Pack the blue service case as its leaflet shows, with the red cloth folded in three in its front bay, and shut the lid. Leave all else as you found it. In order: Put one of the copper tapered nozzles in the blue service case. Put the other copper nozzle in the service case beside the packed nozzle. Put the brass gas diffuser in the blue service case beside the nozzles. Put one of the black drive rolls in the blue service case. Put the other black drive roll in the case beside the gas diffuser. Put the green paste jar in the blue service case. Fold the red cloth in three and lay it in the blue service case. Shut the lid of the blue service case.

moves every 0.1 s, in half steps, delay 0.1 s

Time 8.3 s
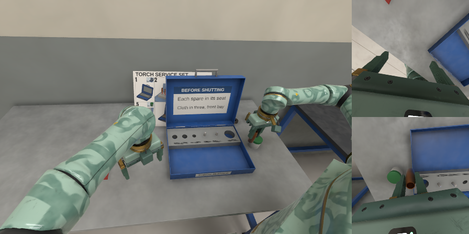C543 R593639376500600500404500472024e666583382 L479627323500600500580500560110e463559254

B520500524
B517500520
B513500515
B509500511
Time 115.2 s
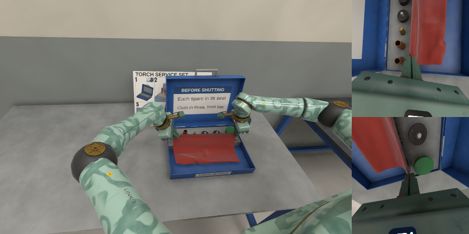C543 R583651386517598510491491599002e642588357 L509650377545587522493527404002e462582300

R508534446493514508500 L499540445493526528500
R509534447492514506500 L500538447490526527500
R509532447492514506500e523538487 L500536447489528525500
R509530447492512506500 L498536448491526524500
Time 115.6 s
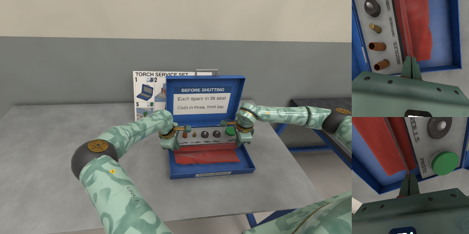C543 R584658375513599505501495600002e647594355 L510658366532594511473520406002e462580300

R509528452494512505500 L497532451490524522500
R506524460495510503500 L497526460490520518500
R504514476496508502500 L495516476494514511500
hold
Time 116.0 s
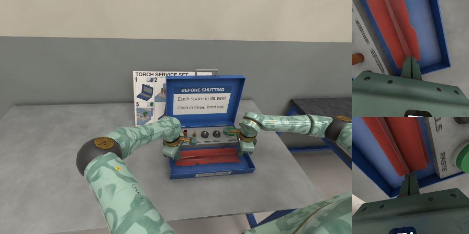C543 R585663366509600500508499600002e651600352 L511664358521598502457511410002e464580302

hold
hold
R504500498499500498514 L493500499499500503514
hold
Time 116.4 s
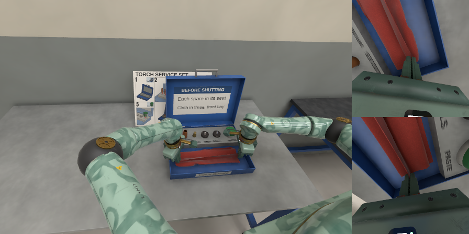C543 R585664364508600499510500599002e652601352 L511666356519598500454509412002e464580302

L497498499
hold
R499502489 L502500490
R502506471 L503504472
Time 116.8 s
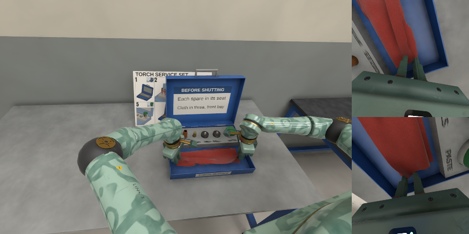C543 R585665364509600498510501600016e652601352 L510666356518598500454508412016e464580302

R507492462 L503494463e485482487
R509460472 L499470470
R501430497503498503500 L484446479501500502500
R487412528508496507500 L463428486500502504500
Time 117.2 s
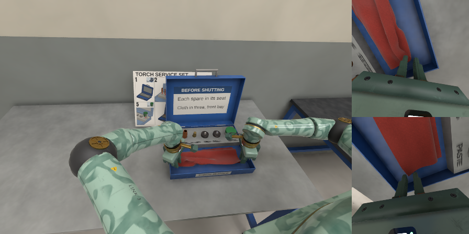C543 R586662359509600499510500600016e654600352 L511664350518598500454508412016e461577300

R471406551514492511500 L437428487499502507500
R458412566517490514500 L415442486498500510500
R451416571520488515500 L402454483499500512512
R448414574522488514500 L396456484499500512500e470470448
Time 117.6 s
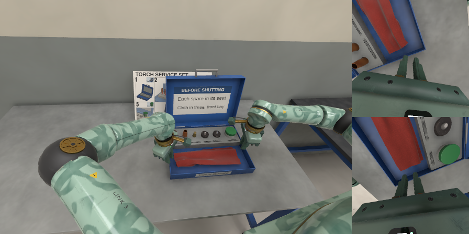C543 R583646366503600506506493600016e653590354 L501652348514599500453507412016e455568291

R449412572522488514500 L398456483499502512500
R451410571523490516500 L396456484500502513500
R451412571525490515512 L405460484500500513500
R451414571524488513500 L422468488501500511500
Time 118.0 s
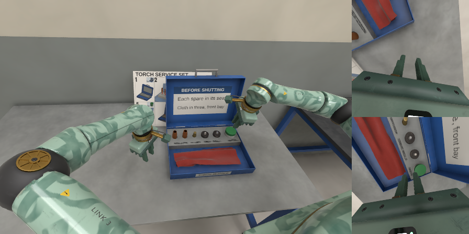C543 R571625383490597523499477597016e647581356 L478641344505600500452503412028e449564280

R450412573524488513500 L445478490499500507500
R452412573524490513500e464476503 L475490494
R451412575526490514500
R450414578526490514500
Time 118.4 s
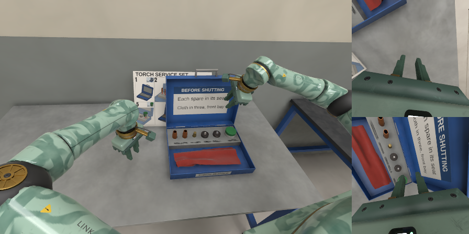C543 R562610396480592535494463593028e640575357 L466637342501600500452500412028e446563275

R450418578526490512500
R448418579527490512500
R453428574525490511500
R461442564522492510500
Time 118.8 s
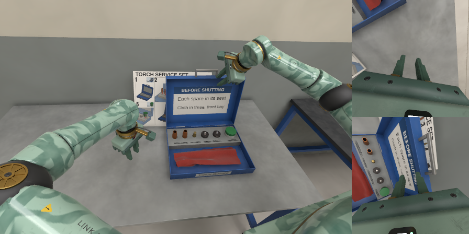C543 R550590414468580550491445583028e630569357 L466637342500600500452500412028e446563275

R474460545516496506500
R489482520
R498494505503500503500
hold
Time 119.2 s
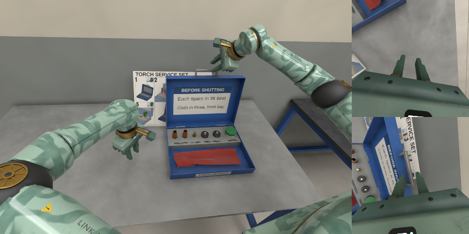C543 R544582424463574556491437577028e622566356 L466637342500600500452500412028e446563275

R502500499
hold
R497508503
R488522512
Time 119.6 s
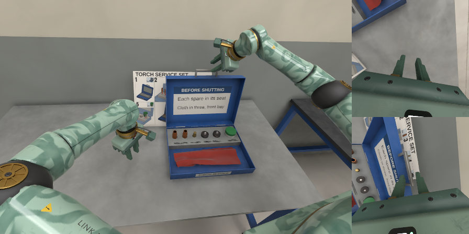C543 R544581424462573557491436576028e623567356 L466637342500600500452500412028e446563275

R482534519
R481538522
R487528515
R494512507
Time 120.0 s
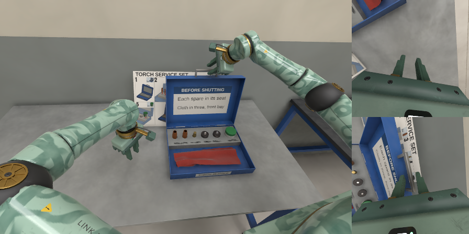C543 R542587427462573557491436576028e619570356 L466637342500600500452500412028e446563275

hold
hold
R501498497502500499481
hold
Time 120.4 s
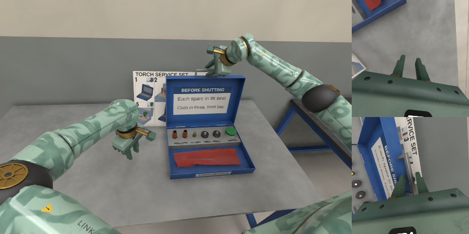C543 R540590429462573557491436576028e617571356 L466637342500600500452500412028e446563275

hold
hold
R503500483497500499500
R506494455493500499500
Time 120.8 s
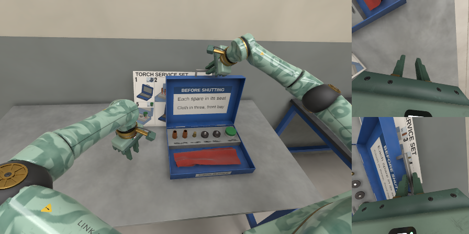C543 R540589429462572558492435576014e617571356 L466637342500600500452500412028e446563275

R510492425490500498500
R512494402487500500500e546498505
R512500391487498500500
R512508391485500500500
